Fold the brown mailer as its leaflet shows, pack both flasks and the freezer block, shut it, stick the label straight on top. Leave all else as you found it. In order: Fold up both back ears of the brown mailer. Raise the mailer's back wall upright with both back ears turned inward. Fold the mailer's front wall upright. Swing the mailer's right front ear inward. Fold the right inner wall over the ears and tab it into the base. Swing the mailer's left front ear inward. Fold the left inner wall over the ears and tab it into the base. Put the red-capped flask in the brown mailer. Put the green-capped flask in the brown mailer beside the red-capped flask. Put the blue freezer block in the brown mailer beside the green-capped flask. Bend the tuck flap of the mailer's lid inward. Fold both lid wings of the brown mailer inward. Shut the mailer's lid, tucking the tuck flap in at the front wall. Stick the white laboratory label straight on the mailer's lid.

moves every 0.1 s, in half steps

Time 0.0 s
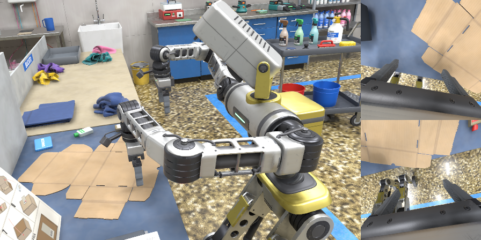C526 R476629550500600500476500597110e528587598 L458650462500600500475500597110e496600402

hold
R500496500 L500496500
R500486500e500486500 L500486500e500486500
R500472500e500470500 L500470500e500470500
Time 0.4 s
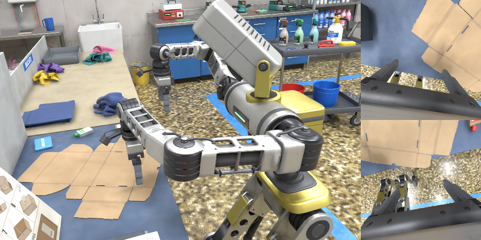C526 R476627550500600500476500597110e528585598 L458647462500600500475500597110e496599402

R500458500e500460500 L500458500e500458500
R500450500e499456498 L500450500e500454500
R500450500e499456498 L500450500e500456500
R500456500e500458500 L500456500e500458500
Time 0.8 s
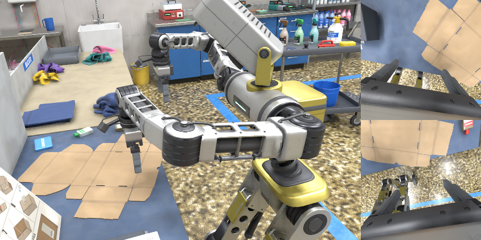C526 R476616550500600500475500597110e528576598 L458637462500600500476500597110e496589402

R500460500e500460500 L500462500e500460500
R500462500e500462500 L500462500e500462500
R500466500e500464500 L500464500e500464500
R500466500e500464500 L500466500e500464500
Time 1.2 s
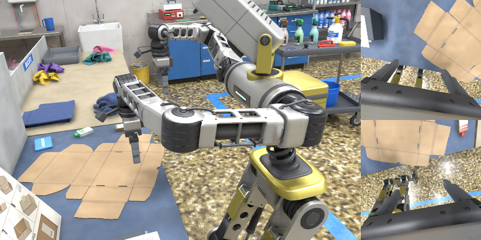C526 R476608550500600500476500597110e528568598 L458629462500600500476500597110e496581402

R500464500e500464500 L500466500e500464500
R500464500e500464500 L500464500e500464500
R500464500e500464500 L500464500e500464500
R500466500e500464500 L500466500e500464500
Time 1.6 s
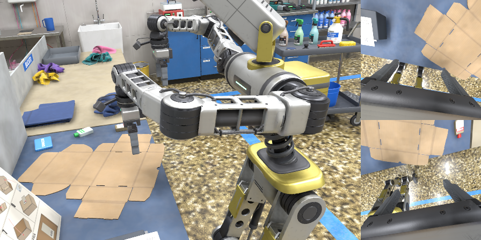C526 R476600550500600500476500597110e528560598 L458621462500600500475500597110e496573402

R500472500e501466502 L500472500e500468500
R500486500e501476502 L500486500e500480500
hold
L500500500
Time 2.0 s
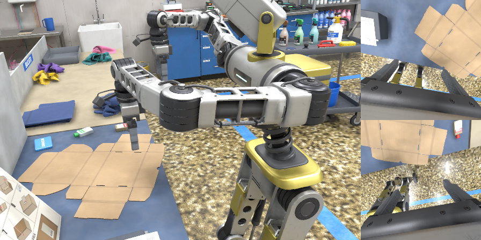C526 R476598550500600500476500597110e528555598 L458618462500600500475500597110e496568402

hold
hold
hold
B499500496
B497500488
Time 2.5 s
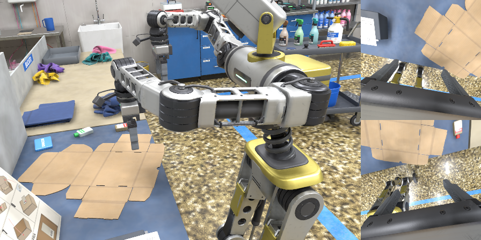C526 R476597550500600500476500597110e529555598 L458618463500600500476500597110e496568402

B494500477
B492500467
L501500502 B489500457
R501500502 L500500503 B487501447
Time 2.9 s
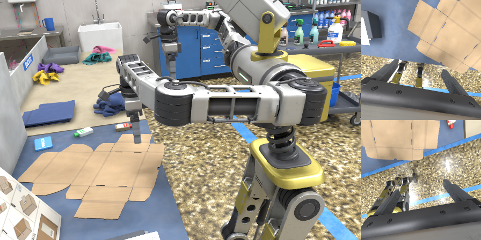C526 R487597559500600500485500599110e544555602 L460618474500600500485500599110e493568410

B485501439
R503498500 B484501433
B482501428
B481501424
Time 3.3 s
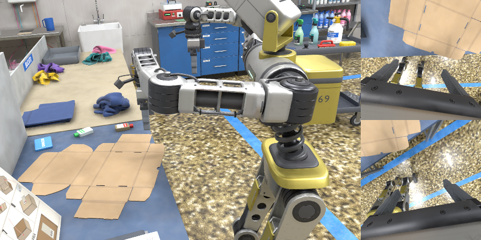C526 R512597575500600500505500600110e576555605 L468618496500600500505500600110e488568427

R503500500 B481502422
L501500502 B481502421
L500500500 B481501422
B481501424
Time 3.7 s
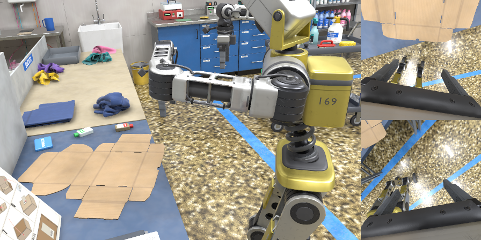C526 R545597586500600500529500596110e615555600 L484618520500600500529500596110e487568448

B482501428
B483501433
B485501440
B487501448
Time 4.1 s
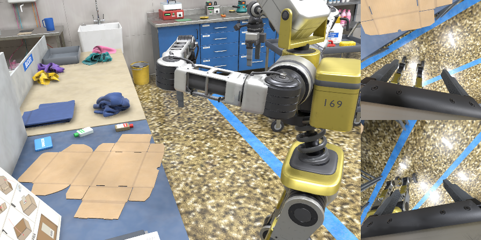C526 R576597589500600500548500588110e647555588 L503618537500600500548500588110e490568466

R497500500 L499500498 B490501457
B492500466
B494500477
B497500488
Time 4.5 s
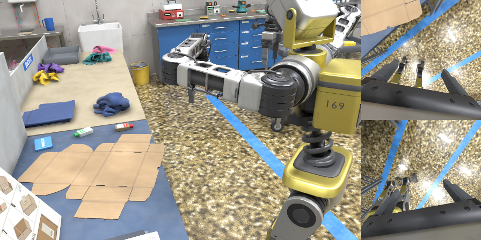C526 R591597588500600500557500582110e662555580 L513618544500600500557500582110e493568475

R497500500 L499500498 B503500497
B513500500
L496502501 B527500500
B540500500
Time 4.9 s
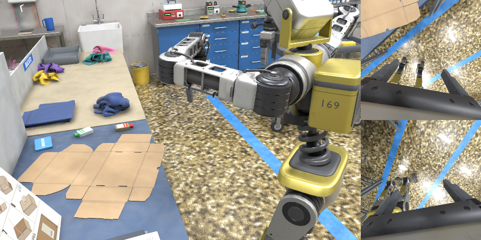C526 R588597591500600500557500582110e658555583 L509618547500600500557500582110e488568479

B550500500
B557500500
B561500500
B560500500
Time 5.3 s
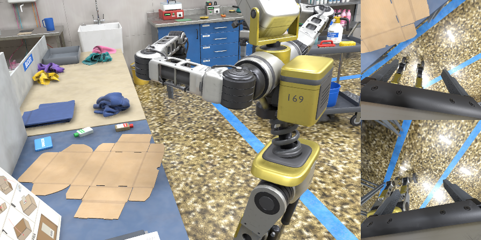C526 R568597605500600500557500582110e638555597 L489618561500600500557500582110e469568492

B556500500
B548500500
B538500500
B525500500
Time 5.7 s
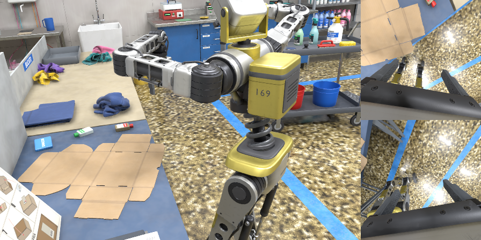C526 R550598618500600500557500582110e620555609 L471618574500600500557500582110e451568505

B511500500
B502500505
B499500518
B500500533
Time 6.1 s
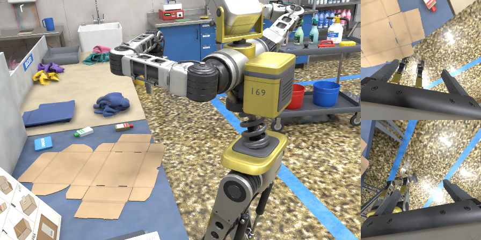C526 R545597619500600500555500583110e616555612 L468618573500600500555500583110e449568504

R496500501 B502500546
L497500500 B504500557
L499500498 B504500565
R497500500 B504500570
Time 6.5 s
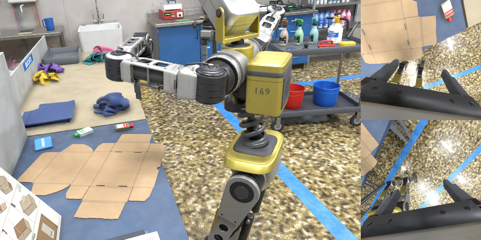C526 R525597617500600500541500591110e596555622 L456618559500600500541500591110e449568488

L499500498 B503500572
B503500571
B503500566
B503500558
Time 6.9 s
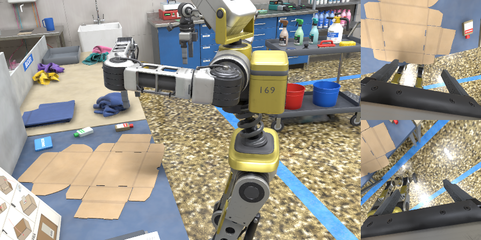C526 R500597609500600500521500598110e568555629 L445618538500600500521500598110e453568467

B502500547
B501500534
R503500500 B501500520
L502500503
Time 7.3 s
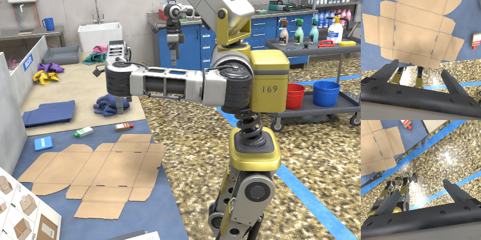C526 R488597603500600500510500600110e553555631 L441618526500600500510500600110e457568456

R502500503
hold
hold
hold
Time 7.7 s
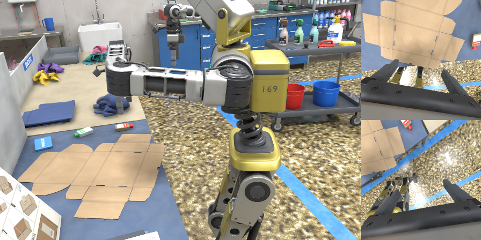C526 R488597603500600500510500600110e554555631 L441618527500600500510500600110e457568457

hold
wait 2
L502500503502498499500
L509502509507494495500
L514504517510490490500e499504496
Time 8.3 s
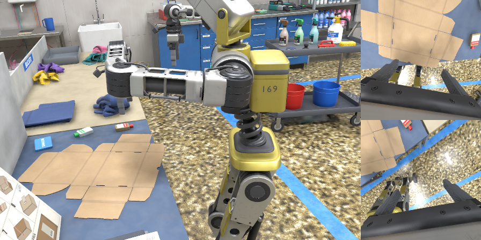C526 R488597604500600500510500600110e554555631 L442619528502600503507497600110e457569456

L520504525516486484500e499500496
L528504532520482481500e498504494
L533500540523476477500e499508491
L538494547525470470500e499508491
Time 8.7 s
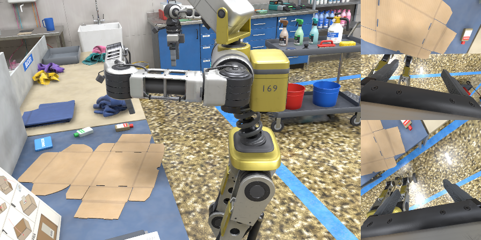C526 R488597603500600500510500600110e554555631 L449619536516597520490482598110e457570455

L541488554529464462500e499506488
L539480558530456456500e500506486
L535466563530450449500e500508486
L529454565532446441500e498510484
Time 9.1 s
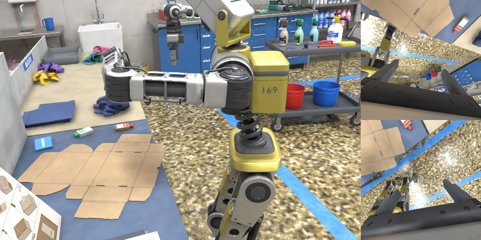C526 R488597604500600500510500600110e554556631 L457613549535579550449472581110e456571453

L518446566530440435500e497516485
Re503490500 L499436564528436426500e498516484
Re502498499 L478430559525432418500e500514483
Re499504498 L455430551522428411500e501516480
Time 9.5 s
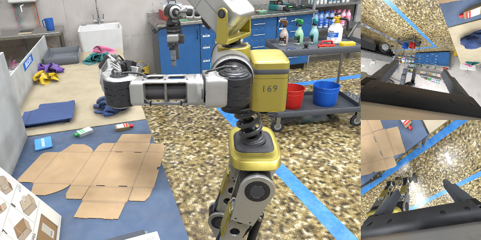C526 R488597603500600500510500600110e554554631 L455599563537544582409502541110e456574449

L433428540523426405500e499516478
L408440526521424399500e499514478
L387460510520422393500e501516477
L370482490518422387500e501516477
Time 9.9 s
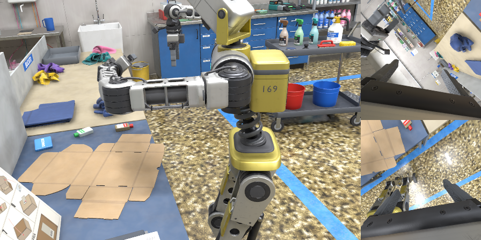C526 R488597603500600500510500600110e554555631 L433588567503511599427568495110e456577445

L361508471516422385500
L362538451516422385500
L371568432516420385500
L386594416515418386500
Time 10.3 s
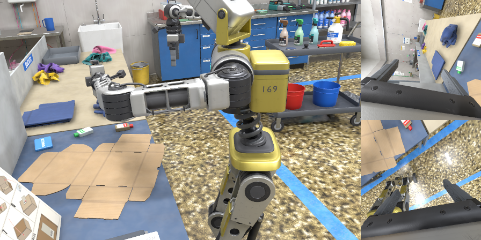C526 R488597603500600500510500600110e554555631 L404598554456517588513598487110e457580441

L412616403513418390500
L438630392509418395500
L463634382506418402500
L484626374504418409500e503506480
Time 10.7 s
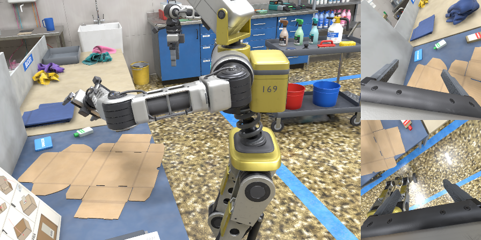C526 R488597603500600500510500600110e554555631 L393626530438555555576561525110e458584436

L500612370501418416500e504494478
L508590367498420425500e504492478
L516574371495426435500e505494477
L523556378495430442500e505488477
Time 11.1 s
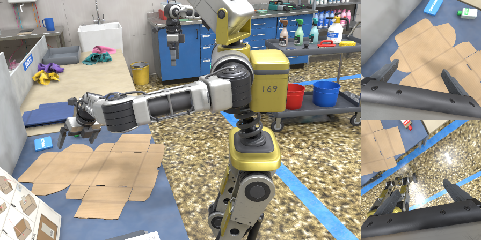C526 R488597603500600500510500600110e554555631 L396645502454586522569519570110e459583431

L529540389495434447500e505488479
L533526401495440455500e503488480
L536516416495446459500e503488483
L536508430496452463500e502492486
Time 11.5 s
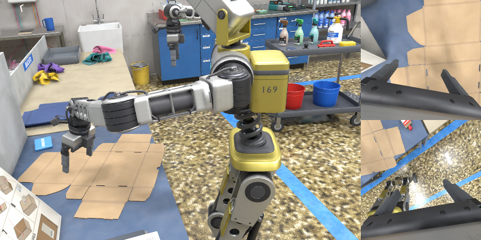C526 R488597603500600500510500600110e554556631 L404650482480598505536503593110e460580426

L533504447495460469500e503492490
L530502456497468475500e501490492
L524498468498476480500
L518498477498482484500
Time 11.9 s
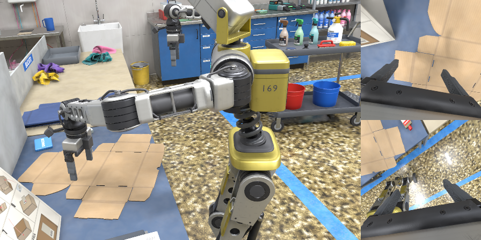C526 R488597603500600500510500600110e554555631 L410651473497600500514500599110e461578423

L512500486499488491500
L507500493499494496500
hold
hold
L498500501
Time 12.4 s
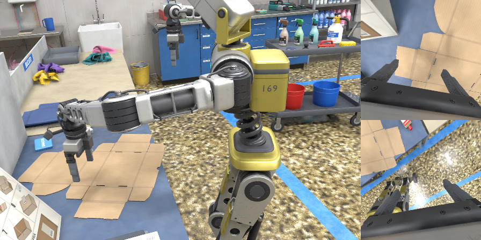C526 R488597603500600500510500600110e554555631 L411650472500600500510500600110e461578422

hold
hold
R498502494496502501500
R495504486490506503500
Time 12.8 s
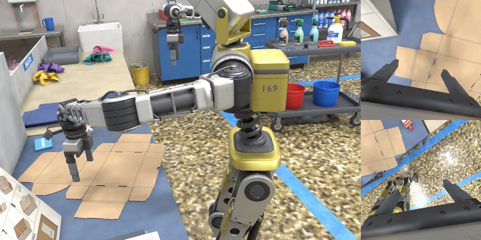C526 R488598603500600498511502599110e554555631 L411650472500600500510500600110e461578423

R491508477482510503500
R488510466474514501500
R484508457467520502500
R477504447461526501500
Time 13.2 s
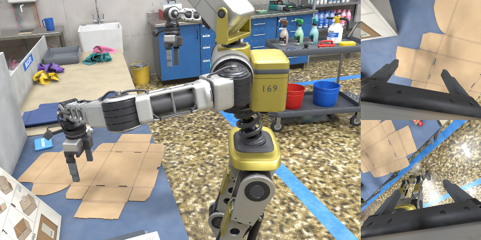C526 R485599595497597477523523595110e553559632 L411650472500600500510500600110e461578423

R474500440453530499500
R467494433446534497500
R462484429441540493500e492530506
R453474428434544486500e489538508
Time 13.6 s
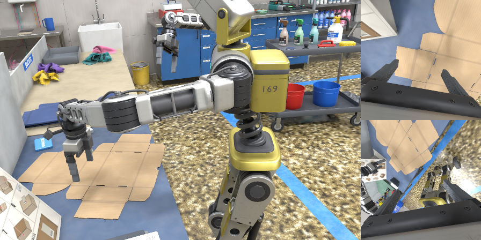C526 R478597580490580441548556568110e552564633 L411651472500600500510500600110e461579423

R446460431427548481500e483538507
R438450436421550472500e483534507
R430442447418552465500e476530505
R419438462416552454500e473534504
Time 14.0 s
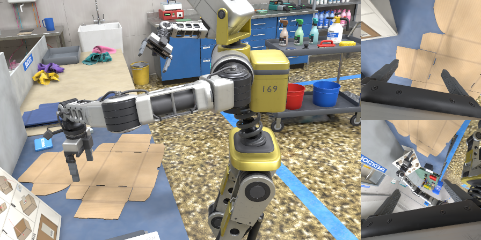C526 R464586567475540412578562506110e547572634 L411650472500600500510500600110e461579423

R409440479412552445500e468536503
R397450497409550434500
R389466510408548426500e458526500 Le499500498
R382486520408546418500e456516500
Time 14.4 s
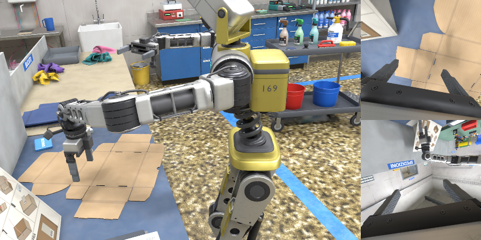C526 R441576566451498413587500451110e539580634 L411650472500600500510500599110e461579423

R374512530406546410500e452512498
R376546536410544405500e447514494
R385576535415542401500e444510491
R400606532420542398500e446506489
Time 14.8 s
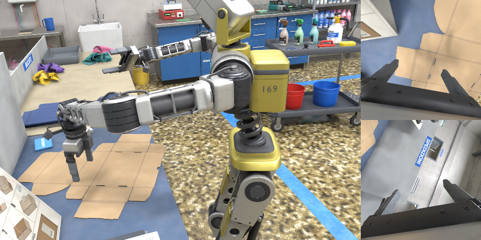C526 R415588573422496438537417459110e527582633 L411650472500600500510500600110e461579422

R418632529426546396500e447498488
R439652528432552394500
R464664533441556397500
R492662540458560403500
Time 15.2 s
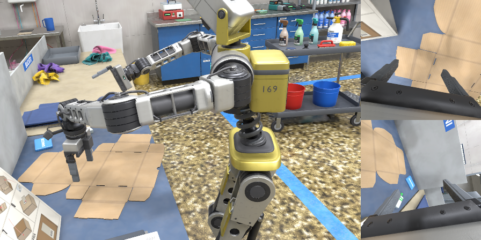C526 R404621580415539464456410506110e515581629 L411650472500600500510500600110e461579422

R515650548473560411500e456486482
R530630550485558420500e453486479
R534604544488560428500e454492476
R534580530485566434500e450494472
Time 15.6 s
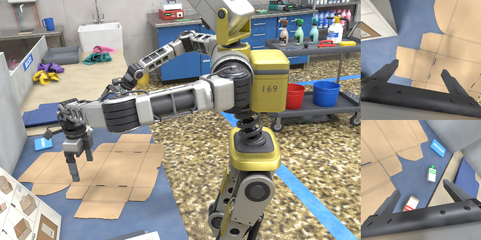C526 R410647589441580490425451545110e505579625 L411650472500600500510500600110e461579422

R524554510482570444500e443494465
R510530490480570455500 Le500496500
R504512475482566464500
R503504466485562472500
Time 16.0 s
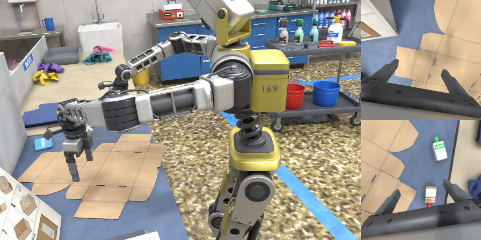C526 R412653586468595500448482583110e493578616 L411650472500600500510500600110e461578423

R502502462487558475500
R504500460488552476500
R507498461489548478500
R511496463492542481500
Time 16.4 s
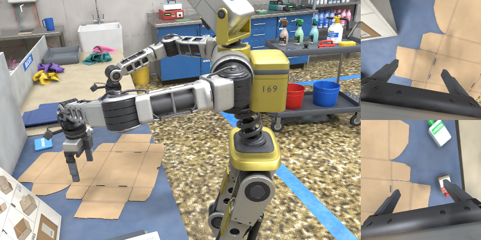C526 R413653578485599502482496598110e485579608 L411650472500600500510500600110e461578423

R509494464493536483500
R508494467496532483500
R507496473498526487500
R507496478497520490500
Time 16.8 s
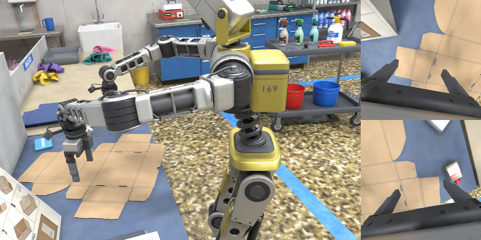C526 R415652571496600501504499600110e480579602 L411650472500600500510500600110e461578423

R506496484499516491500
R504498488499510496500
R503498493499504498500
hold
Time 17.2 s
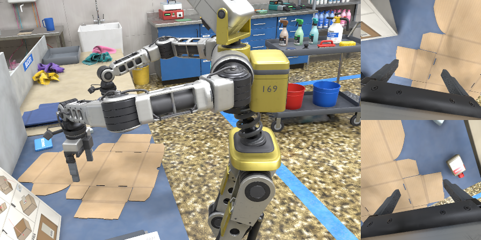C526 R416652569500600500510500599110e479579600 L411650472500600500510500600110e461578423

hold
R492520503500500500466 L485520493500500500466
R486538508500500500460 L472540488500502500460
R483548507502500499460 L465550486500502500460
